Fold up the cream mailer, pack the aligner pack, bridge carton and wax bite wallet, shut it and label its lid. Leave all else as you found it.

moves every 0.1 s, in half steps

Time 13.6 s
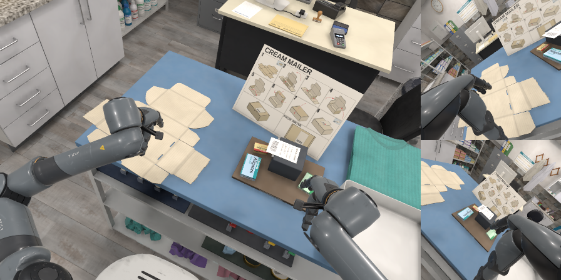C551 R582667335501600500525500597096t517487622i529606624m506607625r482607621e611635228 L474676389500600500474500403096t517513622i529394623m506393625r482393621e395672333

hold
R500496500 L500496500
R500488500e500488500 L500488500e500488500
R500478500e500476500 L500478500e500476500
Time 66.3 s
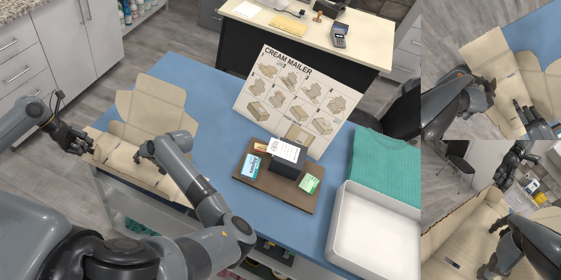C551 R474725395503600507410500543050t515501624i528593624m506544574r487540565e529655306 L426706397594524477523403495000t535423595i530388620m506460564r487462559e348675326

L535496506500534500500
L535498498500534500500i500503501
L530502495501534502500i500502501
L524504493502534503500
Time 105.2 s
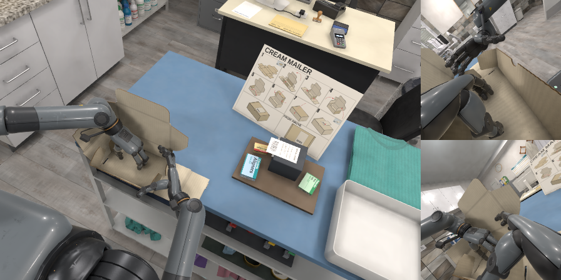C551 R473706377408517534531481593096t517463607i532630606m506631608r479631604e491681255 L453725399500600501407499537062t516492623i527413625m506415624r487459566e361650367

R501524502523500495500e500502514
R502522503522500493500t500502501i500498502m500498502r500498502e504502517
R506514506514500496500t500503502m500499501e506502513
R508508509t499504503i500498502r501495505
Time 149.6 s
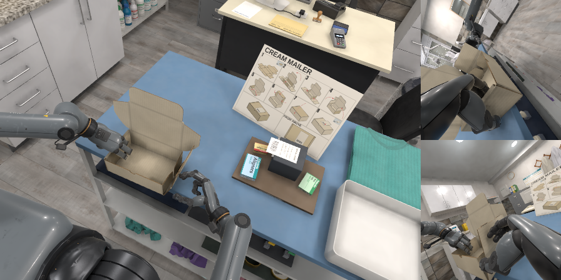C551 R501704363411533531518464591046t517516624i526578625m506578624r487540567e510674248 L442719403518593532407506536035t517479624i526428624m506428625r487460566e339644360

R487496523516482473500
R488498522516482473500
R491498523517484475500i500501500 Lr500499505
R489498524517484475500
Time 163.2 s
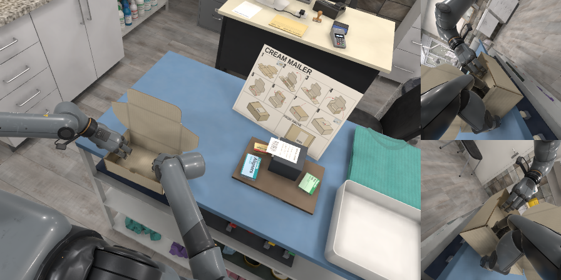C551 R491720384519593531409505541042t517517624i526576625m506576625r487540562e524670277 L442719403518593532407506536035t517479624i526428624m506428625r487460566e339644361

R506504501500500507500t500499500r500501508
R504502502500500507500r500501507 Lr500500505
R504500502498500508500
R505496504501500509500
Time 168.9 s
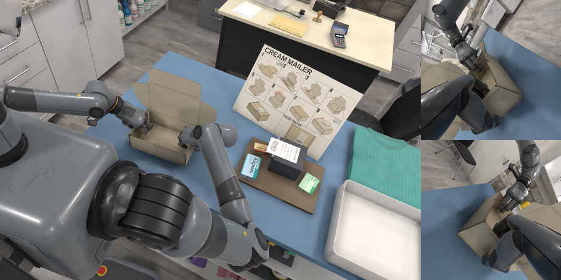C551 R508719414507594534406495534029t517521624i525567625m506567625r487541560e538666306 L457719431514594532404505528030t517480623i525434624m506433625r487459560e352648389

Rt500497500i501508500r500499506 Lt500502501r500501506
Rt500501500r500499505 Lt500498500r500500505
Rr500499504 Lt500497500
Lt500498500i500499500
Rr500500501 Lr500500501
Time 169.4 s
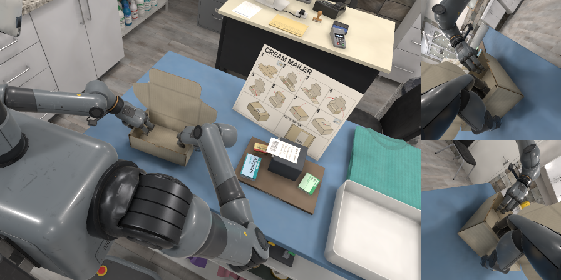C551 R508719414507594534406495534034t517521624i526572624m506572625r487540566e538666306 L458719431514594532404505528035t517480623i526429625m506428624r487460566e352648389

L500502500
L500506500
R500492500497502502500 L500508500r500500501
R501468502486506507500 L500512500
R502448503476508514500 L499514498r500500502
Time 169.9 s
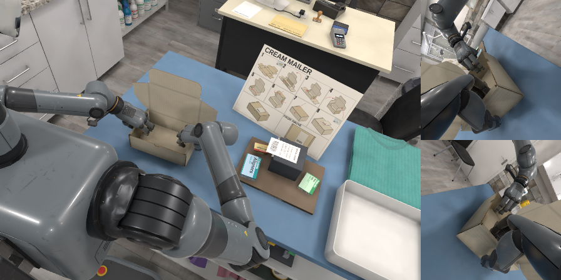C551 R508716414505595529407494537034t517521624i526572624m506572625r487540566e539665307 L458719431515593532404505528035t517479624i526428625m506428624r487460565e352648389

R503442501472508516500 L497514499
R503442498472508516500 Lr500500503
R502444496472510516500
R502454496477508513500 Lr500500504
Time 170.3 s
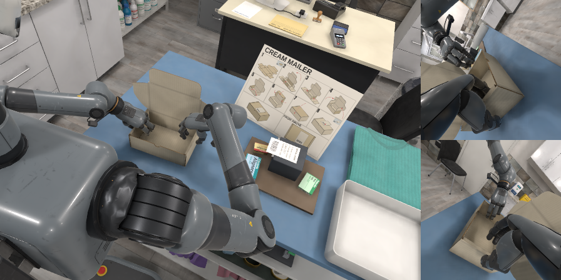C551 R508703413495599509411491545034t517521624i526572624m506572625r487540566e542661313 L458719431515593533404505528035t517479624i526428625m506428624r487460565e352649388

R502476499487504506500
Lr500501505
hold
Lr500500505
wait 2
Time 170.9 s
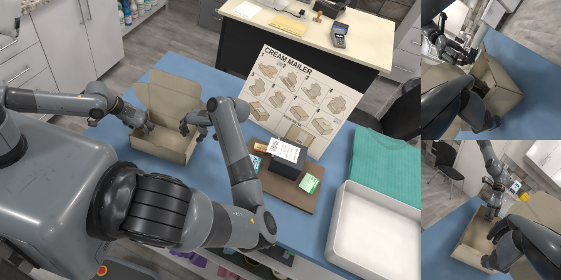C551 R508700412492600504412491547034t517521624i526572624m506572625r487540566e543660315 L458719431515593533404505528035t517479624i526428625m506428624r487461566e352649388

R499502503
R499502506
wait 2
R501500502
hold
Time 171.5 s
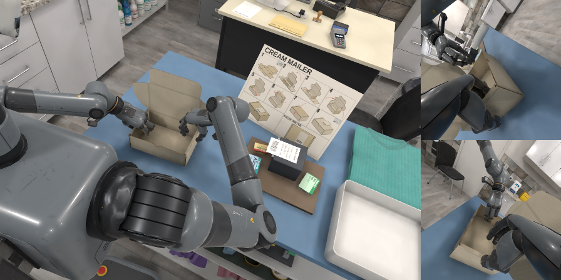C551 R508700413492600504412491547034t517521624i526572624m506572625r487540566e543660315 L458719431515593533404505528035t517479624i526428625m506428624r487460566e352649388

Rt500498500i500504501m500501500r500500501 Lr500499505
Rt500489501i501513502m500509501r500499510
Rt500477501i502525501m500521502r500505532
Rt500473499i503527499m500527501r498537551
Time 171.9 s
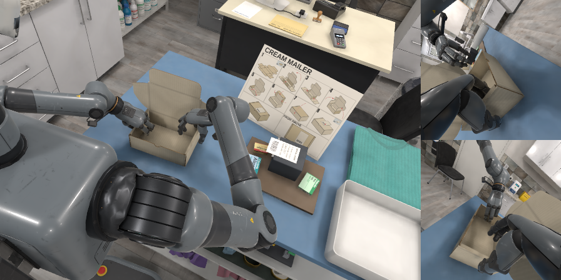C551 R508700413492600504412491547067t517505625i528592627m506587627r487540590e543660315 L458719431515593533404506528035t517479624i526428625m506428624r487460567e352649388

Rt500477497i502517498m500523499r495563542 Lr500499504
Ri501510498m500515498r495559519
Rr498526503
Rr499512498
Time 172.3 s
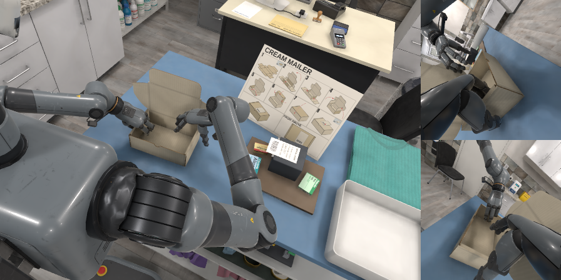C551 R508700413492600504412491547096t517488622i529604624m506606625r483601622e543660315 L458719431515593533404506528035t517479624i526428625m506428624r487460566e352649388

R501500502
R518480498499498498500
R538456492498496497500
R564460484497494495500
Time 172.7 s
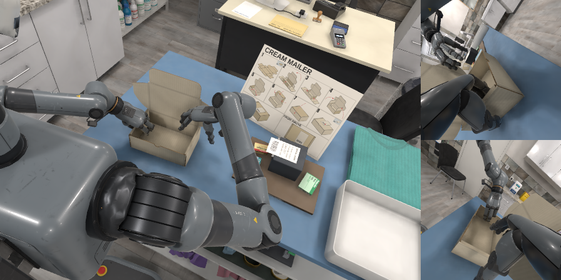C551 R514694411494600503411493545096t517487622i529604624m506606625r482607621e545657315 L458719431515593533404506528035t517479624i526428625m506428624r487460566e352649388

R588478478496494493500t500501501i500499501m500499500r500498500
R602490476496492493500t500506502i499493501m500493500r501492500
R603494475496492493500t500511502i499495501m500489500r501489500
R603498475497492495500t500507501i500495500m500496500r500495500
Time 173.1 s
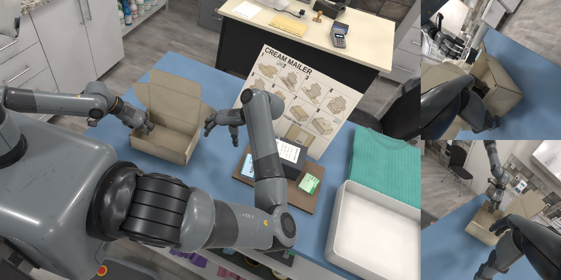C551 R536691405499600500408499540086t517496624i528599625m506598625r483598621e550651312 L458719431515593533404506528035t517479624i526428625m506428624r487460566e352649388

R602504476498492497500t500504500i500496500m500496500r500496500
R602506476499490498500t500499500i500500499m500500499
R602510476499490498500t500504501i500499500m500497500
R582530479t500502500m500498500
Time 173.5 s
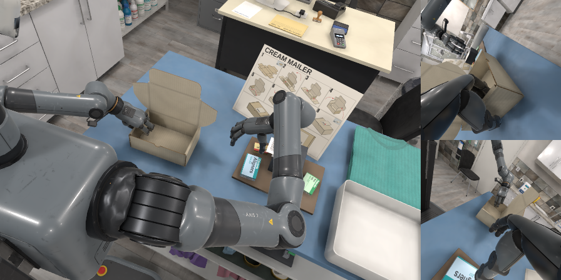C551 R558693399500600500406500534082t517498624i528596625m506596625r483595621e553646311 L458719431515593533404506528035t517479624i526428625m506428624r487460566e352649388

R559548487500496500500t500503500i500497500m500499500
R530540495t500506501i500495501m500498500
R510518501t500498500i500501500m500499500
Rt500498499i500501500
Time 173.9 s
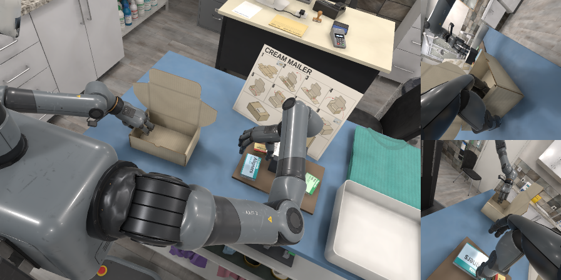C551 R564699397499600500405499533076t517502625i528593625m506595625r483595621e553647313 L458719431515593533404506528035t517479624i526428625m506428624r487460566e352649388

R499502503499500498500i500502499
Lr500500504
R502520499
R506546494500502500500
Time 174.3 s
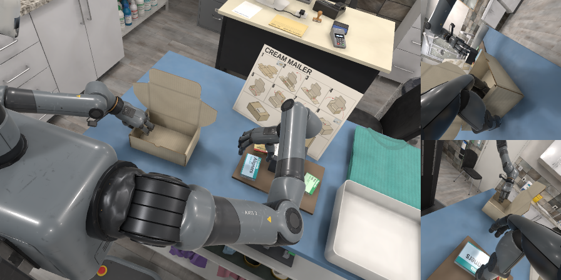C551 R564702397500600500405500533079t517499623i528595624m506595625r483595621e553647313 L458719431515593533404506528035t517479624i526428625m506428624r487460566e352649388

R504560495
R503562501
R499562503
R499562503
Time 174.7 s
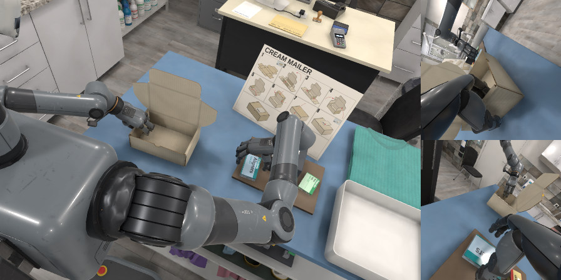C551 R564715396500600500406500533079t517499623i528595624m506595625r483595621e550651315 L458719431515593533404506528035t517479624i526428625m506428624r487460566e352649388

R501552502
R499540503
R499524503
hold
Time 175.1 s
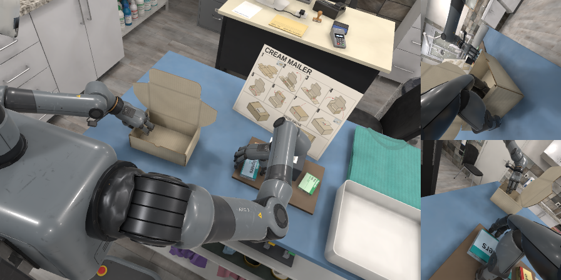C551 R564722396500600500406500533080t517498623i528595624m506595625r483595621e548653318 L458719431515593533404506528035t517479624i526428625m506428624r487460566e352649388

hold
Rt500503500i500497500m500498500r500498500
Rt500509500i499491500m500493500r501492500
Rt500514500i499487500m500488500r501488500
Rt500515500i500498500m500488500r501488500
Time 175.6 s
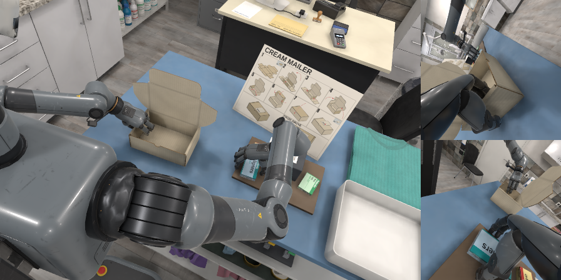C551 R564722396501600500406501533074t517501623i528590624m506592625r484588621e548653317 L458719431515593533404506528035t517479624i526428625m506428624r487460567e352649388

Rt500515501m500501500r501488500
Rt500514500r500495500
Rt500504500i500497500m500499499r500503500 Lr500500503
Rt500508500i499492500m500495499
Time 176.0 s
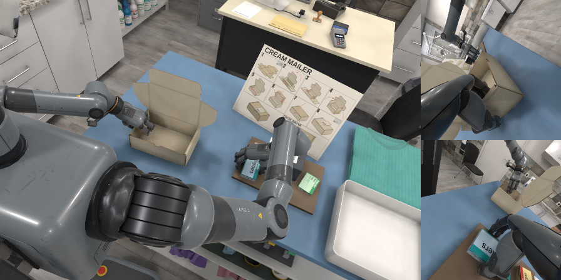C551 R565722396501600500406501533069t517507623i528590624m506595625r485579621e548653317 L458719431515593533404505528035t517479624i526428625m506428624r487460567e352649388

Rt501514500i499489501m500493500
Rt501517499i499489500m500493500
hold
Rt501514499i499492500m500492500r500498500
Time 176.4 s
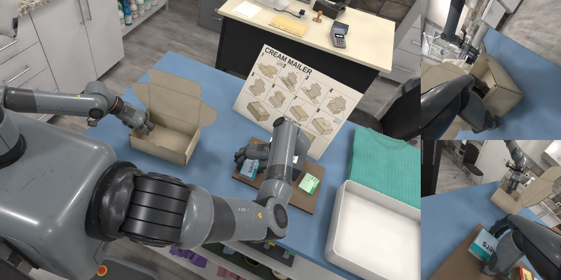C551 R564722396501600500406501533060t517512623i527583625m506593625r484583621e548653317 L458719431515593533404506528035t517479624i526428625m506428624r487460566e352649388

Rt501515498i499492499m500491499
Rm500490499r500498500
hold
Rt501515499r500498500
hold
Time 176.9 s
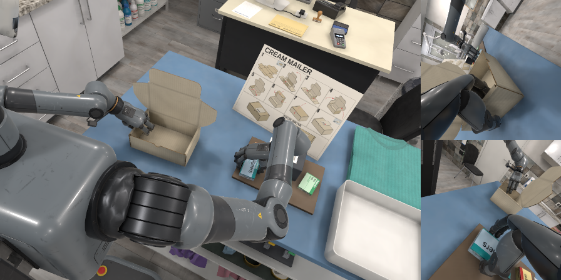C551 R564722396501600500406501533059t516512623i527582624m506593625r484581621e548653317 L458719431515593533404506528035t517479624i526428625m506428624r487460566e352649388

R503508501
R503488501t501517499i499491500r500498500
R501460502t501517498i499489499m500497500
R501424502
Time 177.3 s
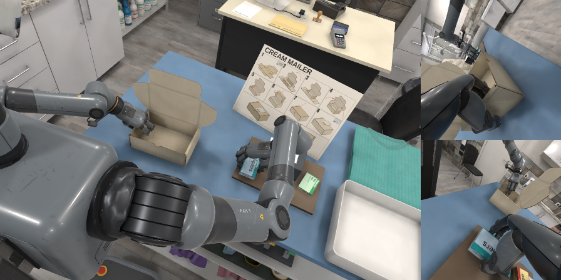C551 R565718396501600500406501533053t516514624i527583625m506584624r484582621e549652316 L458719431515593533404505528035t517479624i526428625m506428624r487460566e352649388

R500402500 Lr500499504
R488398503
R471404507e519474482
R446428509
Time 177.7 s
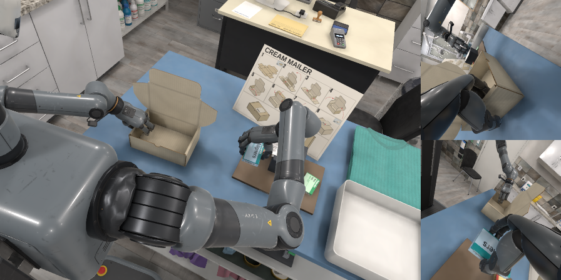C551 R561696397501600500406500533053t516514624i527583624m506583624r484582621e553647311 L458719431515593533404505528035t517479624i526428625m506428624r487460566e352649388

R423454515
R404480518
R396494521
R393500520
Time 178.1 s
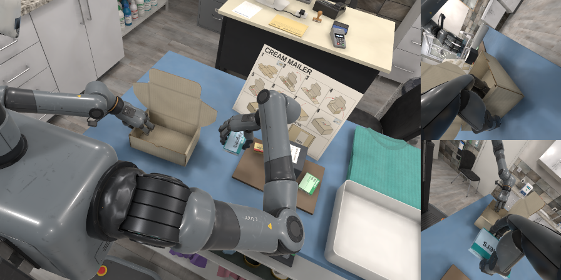C551 R544690399500600500406500533053t516514624i527583624m506583624r484582621e552649309 L458719431515593533404506528035t517479624i526428625m506428624r487460566e352649388

R393502520
R396504523
R398506527 Lr500499504
R401510535t503516498i499488499m500498500
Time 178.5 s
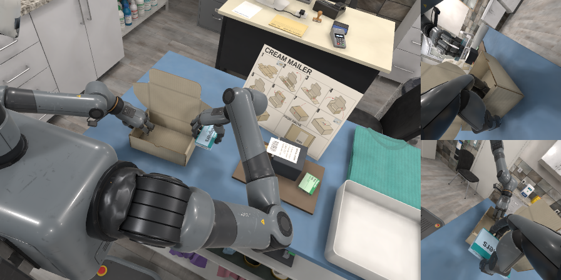C551 R518691405500600500406500533053t516514624i527583624m506583624r484582621e548654313 L458719431515593533404505528035t517479624i526428625m506428624r487460566e352649388

R402514543
R403520545
R407524545
R420536538
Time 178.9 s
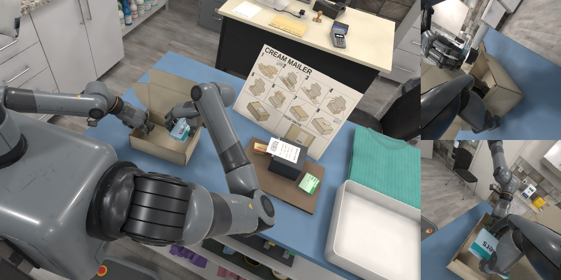C551 R496695414500600500406500533053t517514624i527583624m506583624r484582621e541658325 L458719431515593533404506528035t517479624i526428625m506428624r487460566e352649388

R437556532
R459578525
R476596518 Lr500500504
R488592510
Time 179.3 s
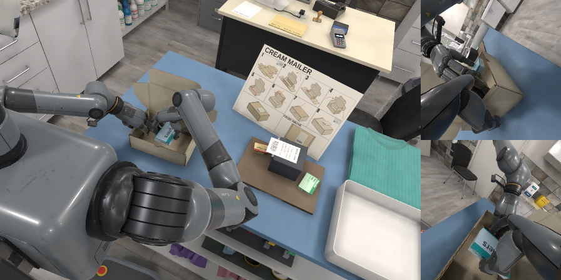C551 R486710419500600500406500533052t517514624i527583624m506583624r484582621e533663330 L458719431515593533404505528034t517479624i526428625m506429624r487460566e352649388

R496574505500500500500
R495560503 Lm500495501r500500505
R494556502 Lm500491501
R492534503t500517497r500497500 Lm500489501
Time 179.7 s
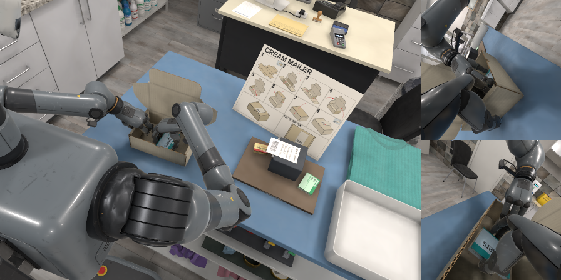C551 R486723419499600500406499534052t517513624i527582625m506582625r484581621e530665330 L457719431515593533404505528032t517479624i526428625m506433624r487460567e352648388

Lm500492501
Lm500493501r500501504
hold
Rt501514499i499491500r500498500
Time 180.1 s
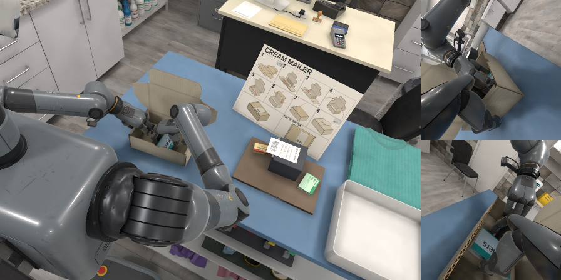C551 R485725419500600500406500533053t517513623i527582625m506582624r484581621e529665330 L457719431515593533404506528035t517479624i526428625m506428625r487461567e352648388

Rt500506500i500496500r500499500
Rt500499500i500501500m500501500r500501500 Lr500500503
Rt500499500
Rt500498500i500502500m500503500r500502500
Rt500498500i500502500m500504500r500503500
Rt500495500i500504500m500506500r500505500 Lr500500502
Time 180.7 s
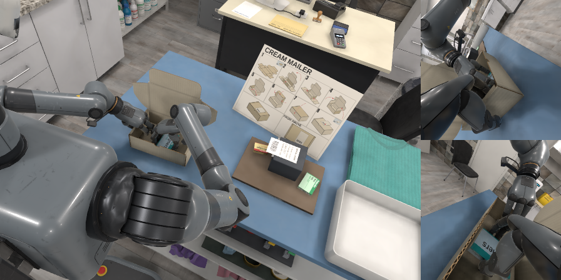C551 R485725419500600500406500533056t517511623i527585625m506582625r484584621e529665330 L457719431515593533404506528035t517479624i526428625m506428625r487460567e352648388

Rt500489500i501507500m500512500r499508500
Rt500489500i500505500m500514499
Rt500490500m500515499 Lr500499502
Rt500494500m500516500
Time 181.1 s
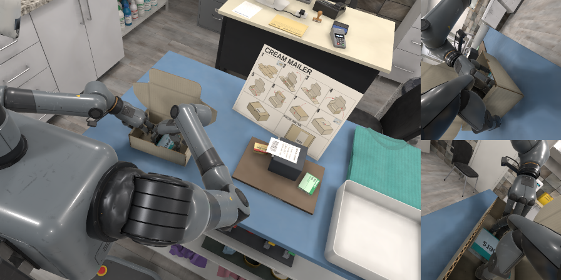C551 R486725419500600500406500533071t517500623i528591625m506585624r484591621e529665330 L458719431515593533404506528035t517479624i526428625m506428624r487460567e351648388

Rm500517500 Lr500499502
Rt500502500m500518500 Lr500500502
Rt500505500m500519499
R496500505m500519499
R495468503m500519499
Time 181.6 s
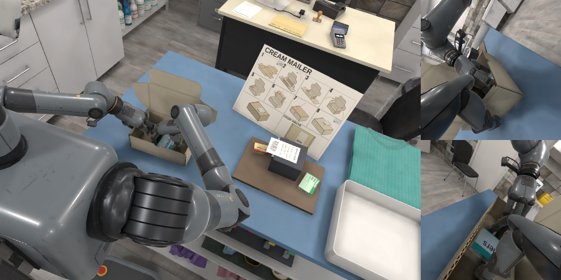C551 R486725419500600500406500533072t517501623i528591625m506589624r483591621e530665330 L458719431516593533404506527035t517479624i526428625m506428624r487460567e351648388

R494426502m500518499
R494394502 Lr500500501
R495380503 Lm500495501
R519402492501506502500m500509497
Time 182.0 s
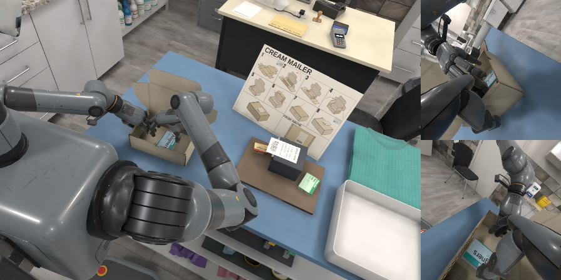C551 R485710418501600500405501532075t517502623i528591625m506597625r483591621e534662329 L457719433516593532404507526035t517479624i526428625m506428625r487460567e352648388

R541420482498512501500m500507497
R563442473498516501500m500492500 Lm500502500r500500502
R579458467498520501500t500502500i500499500m500496501r500499500 Lm500504499
R590478462498520501500t500505500i500495500m500492502r500496500 Lm500504499
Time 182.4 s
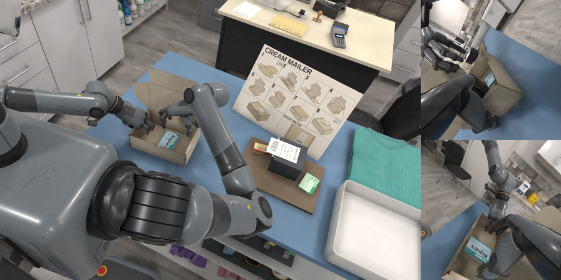C551 R495693414500600501409500541077t517502623i528591625m506601623r483591621e542658321 L458719432515593532404506528037t517479624i526428625m506424626r487460565e352648388

R593492460498520501500m500489501 Lr500500503
R594500462497520499500t500502500i500499500m500498501r500498500
R593500463499518498500t500507500i500497500m500499500r500498500 Lm500501500r500500504
R593500474500522500500t500501500i500499500m500496500
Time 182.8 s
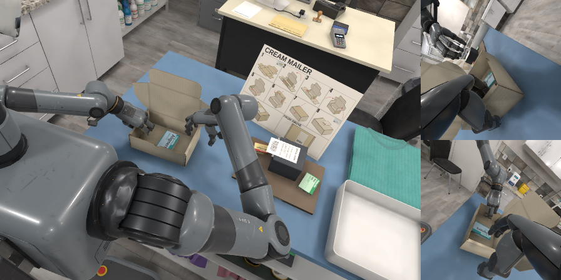C551 R518691404500600500417500556067t517508623i527587625m506595625r484587621e548655306 L458719432515593533404506528035t517479624i526428625m506427625r487460565e352648389

R592500490498526501500m500495500 Lr500499504
R591498511497534499500m500495500 Lr500499504
R591496529499540498500m500496500
R591496540499544498500
